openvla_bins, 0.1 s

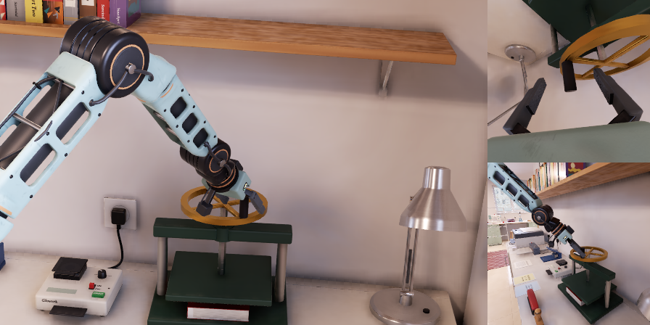R -3 89 1763, 31 47 82, -87 -22 45, 80. Camera 1767, 5 -93 -36

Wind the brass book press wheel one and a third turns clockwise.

130 129 133 128 128 128 127
